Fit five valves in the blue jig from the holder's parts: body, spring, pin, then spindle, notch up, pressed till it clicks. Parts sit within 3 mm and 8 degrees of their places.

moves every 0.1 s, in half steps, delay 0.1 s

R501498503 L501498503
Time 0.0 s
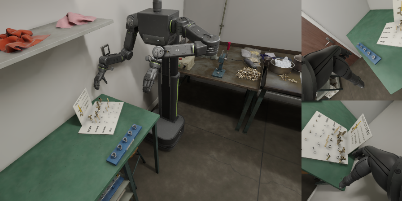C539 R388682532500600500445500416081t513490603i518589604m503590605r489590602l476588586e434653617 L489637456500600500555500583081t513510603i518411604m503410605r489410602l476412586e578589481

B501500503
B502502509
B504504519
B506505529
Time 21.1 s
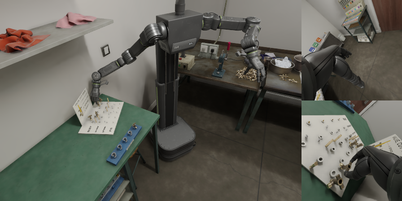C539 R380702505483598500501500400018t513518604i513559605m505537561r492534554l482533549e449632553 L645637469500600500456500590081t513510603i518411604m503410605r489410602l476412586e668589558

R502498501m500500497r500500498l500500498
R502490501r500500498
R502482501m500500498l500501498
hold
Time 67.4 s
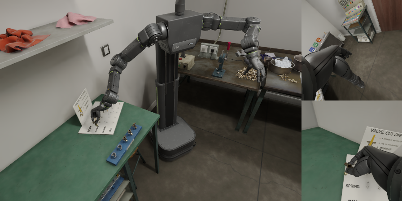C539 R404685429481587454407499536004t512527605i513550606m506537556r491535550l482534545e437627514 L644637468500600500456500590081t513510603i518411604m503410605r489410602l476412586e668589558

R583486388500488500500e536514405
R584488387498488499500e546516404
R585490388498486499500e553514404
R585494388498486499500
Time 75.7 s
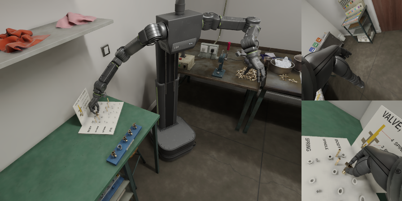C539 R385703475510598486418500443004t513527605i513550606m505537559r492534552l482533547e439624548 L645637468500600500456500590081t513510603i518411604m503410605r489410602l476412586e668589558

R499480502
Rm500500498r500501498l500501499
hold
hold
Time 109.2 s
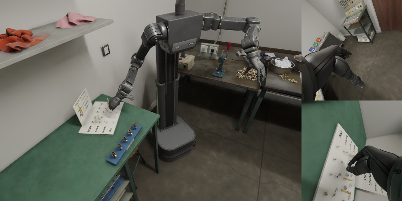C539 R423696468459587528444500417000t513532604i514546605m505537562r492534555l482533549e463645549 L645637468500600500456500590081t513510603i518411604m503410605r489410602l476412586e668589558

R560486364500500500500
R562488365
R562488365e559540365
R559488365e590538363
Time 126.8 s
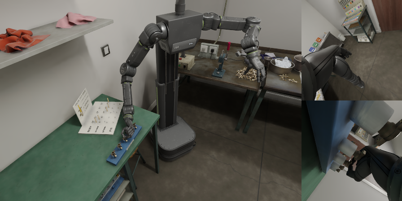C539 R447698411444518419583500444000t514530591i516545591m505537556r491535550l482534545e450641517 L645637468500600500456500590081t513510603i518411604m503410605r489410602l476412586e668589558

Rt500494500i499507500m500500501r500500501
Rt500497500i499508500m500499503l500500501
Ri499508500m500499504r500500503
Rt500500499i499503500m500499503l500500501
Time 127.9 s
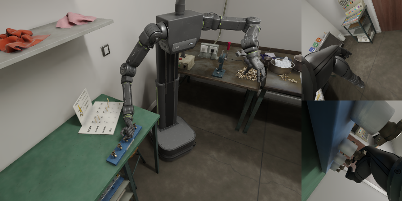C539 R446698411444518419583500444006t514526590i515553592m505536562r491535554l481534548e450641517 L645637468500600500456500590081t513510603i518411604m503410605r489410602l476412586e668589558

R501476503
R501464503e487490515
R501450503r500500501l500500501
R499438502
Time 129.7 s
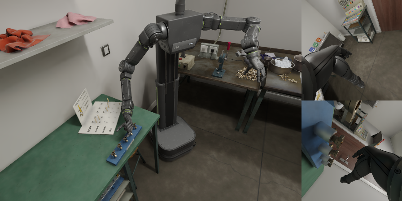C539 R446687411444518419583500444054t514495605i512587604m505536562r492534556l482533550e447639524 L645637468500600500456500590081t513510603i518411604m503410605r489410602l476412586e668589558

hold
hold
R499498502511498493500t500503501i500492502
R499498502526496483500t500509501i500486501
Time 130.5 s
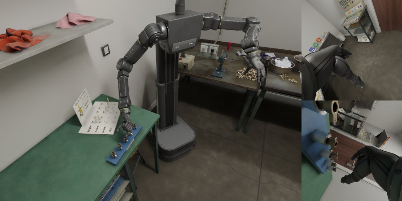C539 R446688411454549426585500447037t512503604i513569605m505536562r492534556l482533550e441633522 L645637468500600500456500590081t513510603i518411604m503410605r489410602l476412586e668589558

R499502502580490454500t500513500
R498504499581490455500t500510500i500495500
R498502499580488456500t500505500i500499500
R498500499577490459500i500494499m500500499r500500499l500500499
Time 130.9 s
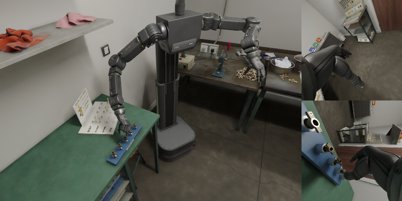C539 R446691412474585454588501452020t513516605i513560605m505536562r492534556l482533550e434622509 L644637468500600500456500590081t513510603i518411604m503410605r489410602l476412586e668589558

R500498500564490465500i500499500m500501500l500499500
R499496502550494473500l500499500
R499496502531496483500t500506499i500497499m500500499r500500499l500500499
R499496502517498491500t500503500i500501500m500500501r500500501l500501500
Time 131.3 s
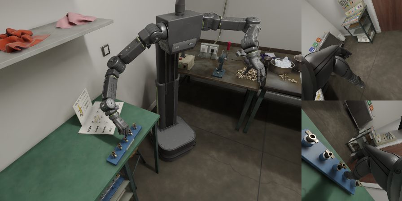C539 R447692412490598481590500456018t513517604i513558605m505537562r492534555l482532550e437620497 L645637468500600500456500590081t513510603i518411604m503410605r489410602l476412586e668589558

Rt500503500i500498500m500499500r500500501
Rt500505499i500496499m500500499r500500498l500500499
Rt500501500i500501500m500500501r500499500l500500501
Rt500499500m500500501r500499500
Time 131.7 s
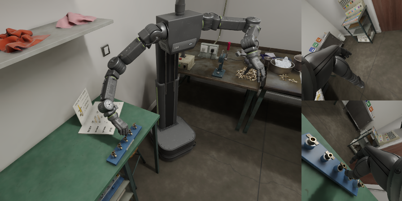C539 R447692413492598484590500456011t513522604i513555604m506536561r492534554l482533549e437620495 L644637468500600500456500590081t513510603i518411604m503410605r489410602l476412586e668589558

R501498503i500504501r500500501
hold
R503508502500502500500
R509524501500506500500
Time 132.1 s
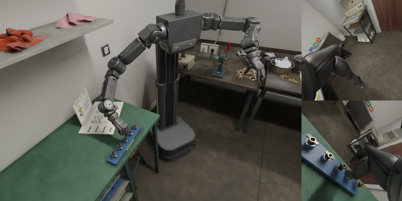C539 R447692412492598484590500456016t513520604i513559605m506536563r492534555l482533550e437621495 L644637468500600500456500590081t513510603i518411604m503410605r489410602l476412586e668589558

R510538499500508500500
R509544501
R506538501500504500500
hold
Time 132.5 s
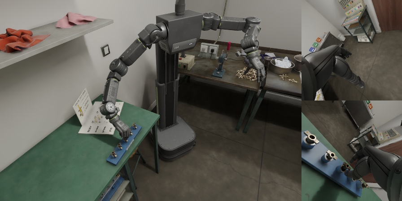C539 R448699412492598485588500453016t513520604i513559605m506536563r492534555l482533550e441625494 L645637468500600500456500590081t513510603i518411604m503410605r489410602l476412586e668589558

hold
hold
Rt500505500i500495500
hold
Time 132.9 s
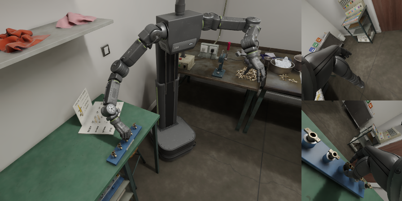C539 R448700412492598485588500452013t513522604i513557605m506536563r492534555l482533550e441625494 L644637468500600500456500590081t513510603i518411604m503410605r489410602l476412586e668589558

Ri500495500
Rt500504500i500495500
Rt500503500i500495500
Rt500503500i500495500
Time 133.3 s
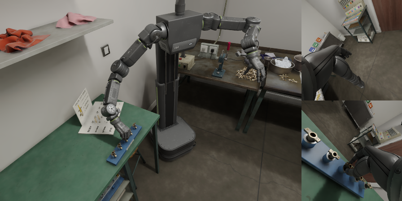C539 R448700412492598485588500452006t513526604i513552605m506536563r492534555l482533550e442625494 L645637468500600500456500590081t513510603i518411604m503410605r489410602l476412586e668589558

Rt500504500i501495500
Rt500502499i500497499m500500499l501500499
R498498503m500500498r500500498l501500498
R495498504500496500500t500502499
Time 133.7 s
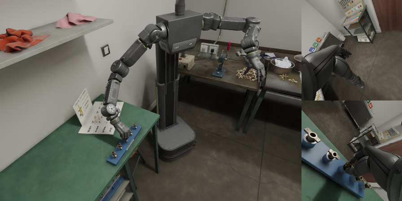C539 R448700412492598485588500452005t513526604i513550606m506536562r492534555l482533550e441625494 L645637468500600500456500590081t513510603i518411604m503410605r489410602l476412586e668589558

R493498505500494500500t500504499i500497499m500500498l500500498
R493498505500492500500r500501499
R494498506t500502500i500499500
Rt500499500i500500501m500500501r500500501l500500501
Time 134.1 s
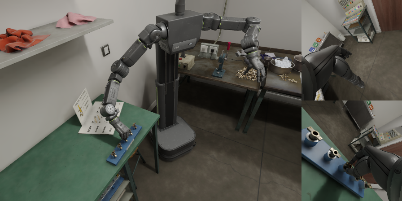C539 R447700412492599484590500456005t513526604i513551606m506536560r492534553l482533548e442625493 L645637468500600500456500590081t513510603i518411604m503410605r489410602l476412586e668589558

Ri500501500
Rt500498500i500501500
Rt500497500i500502499
Rt500496500i500503500
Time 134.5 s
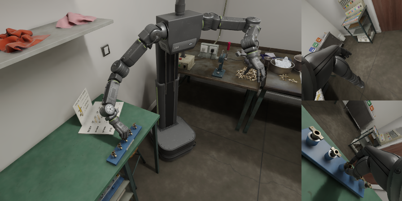C539 R447700413492599485590500456007t513524604i513552606m506537561r492534554l482533549e442625493 L645637468500600500456500590081t513510603i518411604m503410605r489410602l476412586e668589558

Rt500495500i500507500
Rt500497500m500500501r500500501l500500501
hold
hold
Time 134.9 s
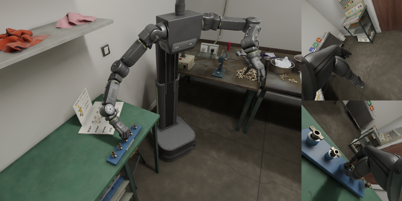C539 R447700413492599485590500456015t513520604i513559606m506537562r492534555l482533550e442625493 L645637468500600500456500590081t513510603i518411604m503410605r489410602l476412586e668589558

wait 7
R501496503
hold
hold
R501498503
hold
hold
R501498503500508500500t500505500i500494500
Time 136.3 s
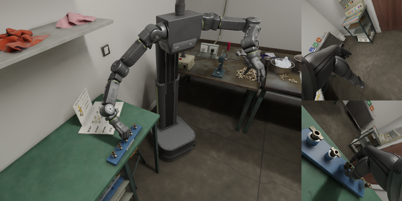C539 R447700413492599485590500456015t512520604i513559606m506537562r492534555l482533550e442625493 L645637468500600500456500590081t513510603i518411604m503410605r489410602l476412586e668589558

R502498504500514500500
Ri500494499
Rt500504500i500493499
Rt500503500i500494500
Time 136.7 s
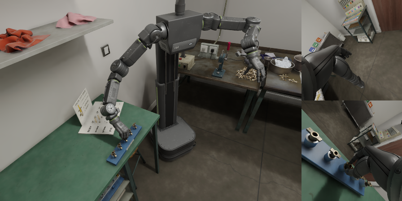C539 R447700413491599485587500451007t513525604i513552605m506537562r492534555l482533550e441625495 L644637468500600500456500590081t513510603i518411604m503410605r489410602l476412586e668589558

R501498503498502499500t500504500
Rt500502499i500498499
R499498502500498500500t500503499i500497498m500500499r500500499l501500499
R499498502500486500500t500506499i501494498m500500498r500500498l501500498
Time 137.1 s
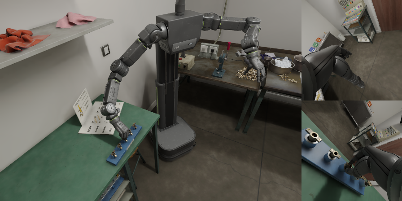C539 R447700413492598485587500450005t513526604i513550605m506537562r492534555l482533550e441625495 L645637468500600500456500590081t513510603i518411604m503410605r489410602l476412586e668589558

R499498502500474500500t500504499i500496499
R500498500499476502500t500501500i500499500m500499500r500500501l499500500
R501498503499484502500t500499500i500501500m500500502l500500501
R501498503t500498500i500502500l500500501
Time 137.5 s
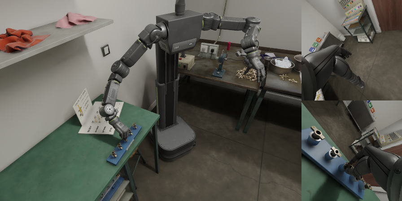C539 R447700413493598484592500461005t512525605i513551606m506536562r492534555l482533549e443626492 L645637468500600500456500590081t513510603i518411604m503410605r489410602l476412586e668589558

Rt500497500i500502500l500500501
Rt500497500i499503500
Rt500496500i499506500
Rt500498500
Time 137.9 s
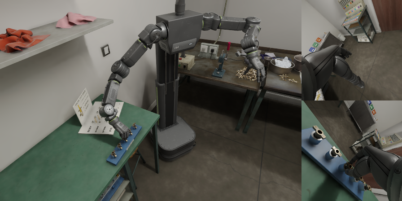C539 R447700413493598484592500462010t512522605i513554606m506537562r492534555l482533550e443626492 L644637468500600500456500590081t513510603i518411604m503410605r489410602l476412586e668589558

hold
Ri500501500
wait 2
R500476504
R496454511501504498500t500503500i500496500
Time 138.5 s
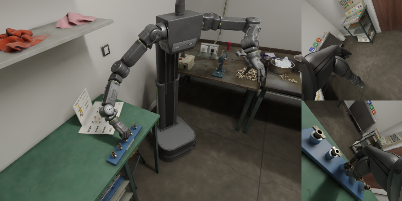C539 R447699413493598484592500461013t512521605i512557606m506537562r492534555l482533550e442625492 L645637468500600500456500590081t513510603i518411604m503410605r489410602l476412586e668589558

R484440537501514498500i501496499l501500500
R472442569504528498500t501505499i501495499m500500498r500500498l501500499e429440584
R458456601506540497500t500503500i500498500m499500500r500500501l501500500
R450470619507550495500t500503499i500497499m499500499r500500499
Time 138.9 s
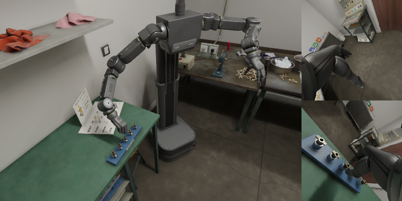C539 R443691421492599486587500451006t513525604i513552605m506537561r492534555l482533549e433618504 L644637468500600500456500590081t513510603i518411604m503410605r489410602l476412586e668589558

R446486630507554492500t500500501i500500501m500500501r500500501l500500501
R441494635507558492500t500502500i500498500e483486647
R436500636507558492500i500498500m500500499r500500499l500500499e508512655
R433504637507560492500t500501500i500501500m500500501r500500501l500499500e532534657
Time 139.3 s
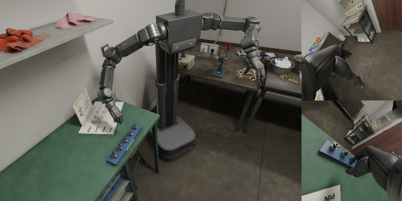C539 R434690444493600493566499425003t513527604i513550605m505537562r492534555l482533549e428614526 L645637468500600500456500590081t513510603i518411604m503410605r489410602l476412586e668589558

R434508640506558494500t500499500r500500501e556550655
R434512640506560494500t500499500i500502500m500500501r500500501l500500501e576560645
R435516641504558493500e592566629
R436524639505558491500e601566609
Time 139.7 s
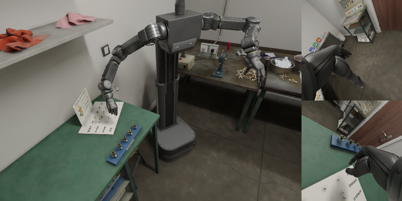C539 R423691465495600497539499408005t513527604i513552605m505537563r492534556l482533550e438623549 L645637468500600500456500590081t513510603i518411604m503410605r489410602l476412586e668589558

R441536635505556491500e594552586
R447550624505552491500
R462558594503538495500
R476556562502526497500
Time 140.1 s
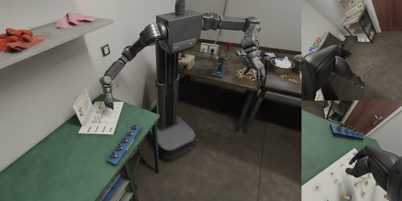C539 R416697481499600499516499401005t513526604i513552605m505537563r492534556l482533550e451630560 L645637469500600500456500590081t513510603i518411604m503410605r489410602l476412586e668589558

R487540531
hold
R499510506
hold
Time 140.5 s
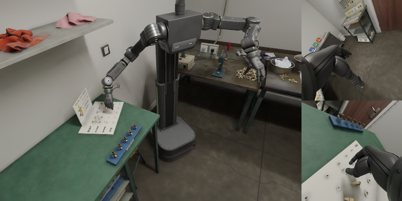C539 R415702485500600500510500401005t513526604i513552605m505537563r492534556l482533550e454631561 L645637468500600500456500590081t513510603i518411604m503410605r489410602l476412586e668589558

hold
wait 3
R498500499
hold
R498500499
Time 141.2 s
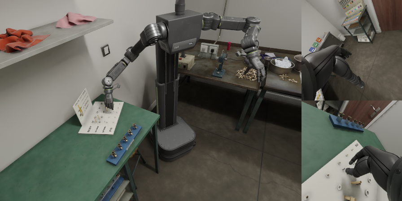C539 R415702485500600500510500401005t513527604i513552605m505537563r492534556l482533550e454631561 L645637468500600500456500590081t513510603i518411604m503410605r489410602l476412586e668589558

hold
hold
R499516502
R501532503
R501542503
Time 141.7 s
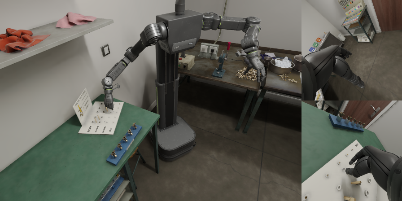C539 R415704485500600500510500401005t513527604i513552605m505537563r492534556l482533550e454632560 L645637469500600500456500590081t513510603i518411604m503410605r489410602l476412586e668589558

R501542503
R499530502
hold
hold
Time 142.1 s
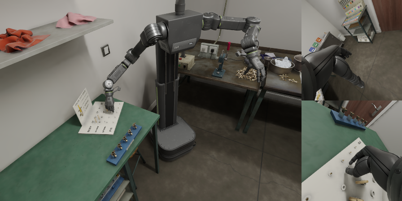C539 R415710485500600500510500401005t513527604i513552605m505537563r492534556l482533550e455635557 L645637468500600500456500590081t513510603i518411604m503410605r489410602l476412586e668589558

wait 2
Rt500502500i500499500
Rt500505500i500497500
hold
Rt500504500i500497500
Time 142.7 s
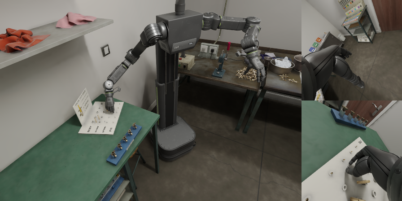C539 R415710485500600500510500401002t513529604i513550605m505537563r492534556l482533550e455635557 L645637468500600500456500590081t513510603i518411604m503410605r489410602l476412586e668589558

Rt500501500i500499500
Rt500502500i500499500m500500498r500500498l500500499
Rt500499500m500500499r500500499
Rt500502499i500498499
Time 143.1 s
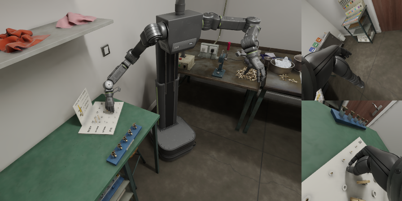C539 R415710485500600500510500401000t513532604i513549605m505537562r492534555l482533550e455635557 L645637468500600500456500590081t513510603i518411604m503410605r489410602l476412586e668589558

Rm500500499r500500499l500500499
hold
Ri500499500m500500498
Rr500501499
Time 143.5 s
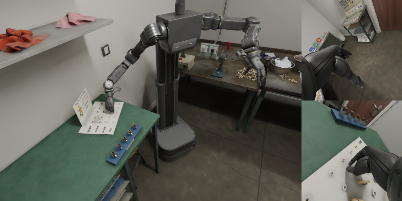C539 R415710485500600500510500401000t513532604i513548605m505537560r492534554l482533549e455635557 L645637468500600500456500590081t513510603i518411604m503410605r489410602l476412586e668589558

Rl501500499
hold
hold
R503478499
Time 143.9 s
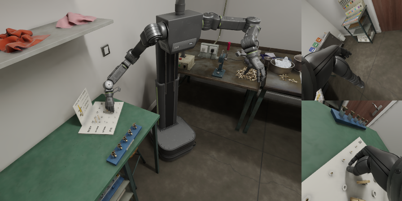C539 R415710485500600500510500401000t513532604i513548605m505537560r492534553l483533548e455635557 L645637468500600500456500590081t513510603i518411604m503410605r489410602l476412586e668589558

R504458493
R511440469
R519434439
R528442408
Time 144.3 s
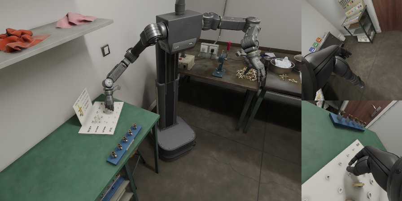C539 R416701480499600500510500401000t513532604i513548605m505537560r492534553l483533548e453632559 L645637469500600500456500590081t513510603i518411604m503410605r489410602l476412586e668589558

R535454386
R539468372
R539476368
R541482364
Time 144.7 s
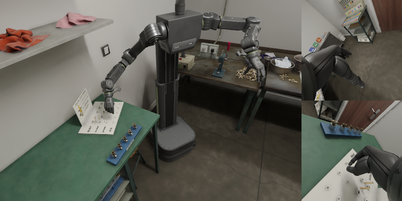C539 R421697463500600500510500401000t513532604i513548605m505537560r492534553l483533548e448633550 L645637468500600500456500590081t513510603i518411604m503410605r489410602l476412586e668589558

R543484365
R543486365
R542486367
R540486366
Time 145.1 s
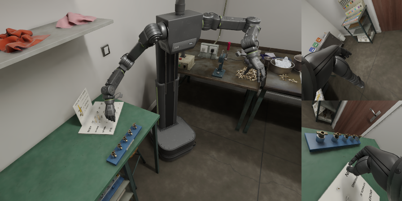C539 R428695441500600500510500401000t513532604i513548605m505537560r492534553l483533548e445637533 L645637468500600500456500590081t513510603i518411604m503410605r489410602l476412586e668589558

R540486366
R540486366
R542486367
R540486371
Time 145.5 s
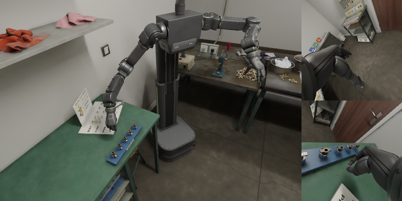C539 R435693417500600501510501401000t513532604i513548605m505537560r492534553l483533548e446638514 L645637468500600500456500590081t513510603i518411604m503410605r489410602l476412586e668589558

R538486377
R531488398
R524490422
R514492455
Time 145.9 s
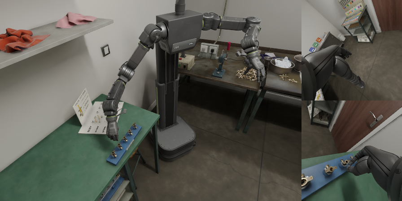C539 R440692401500600500510500401000t513532604i513548605m505537560r492534553l483533548e450636497 L645637468500600500456500590081t513510603i518411604m503410605r489410602l476412586e668589558

R507494479
hold
hold
hold
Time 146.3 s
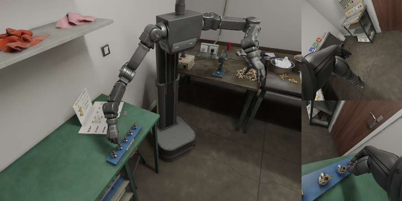C539 R440692399500600500510500401000t513532604i513548605m505537560r492534553l483533548e451636494 L645637468500600500456500590081t513510603i518411604m503410605r489410602l476412586e668589558

hold
hold
hold
R502498504
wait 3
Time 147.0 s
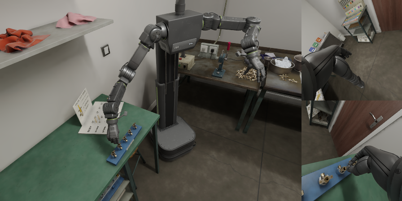C539 R441692399500600500510500401000t513532604i513548605m505537560r492534553l483533548e452636494 L645637468500600500456500590081t513510603i518411604m503410605r489410602l476412586e668589558

R501510503
R501520503
R499526502
R499522502
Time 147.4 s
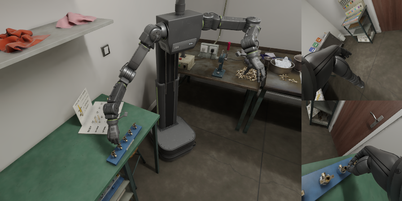C539 R441695399500600500510500401000t513532604i513548605m505537560r492534553l483533548e452636493 L645637468500600500456500590081t513510603i518411604m503410605r489410602l476412586e668589558

R499514502
hold
R501502503
hold
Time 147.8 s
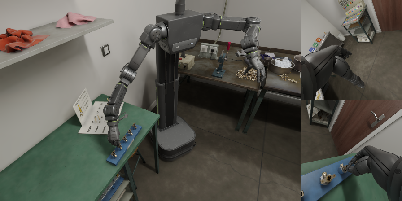C539 R441696399500600500510500401000t513532604i513548605m505537560r492534553l483533548e453636493 L645637468500600500456500590081t513510603i518411604m503410605r489410602l476412586e668589558

hold
hold
R499498502
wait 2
Rt500501500
hold
Rt500499500i500501500
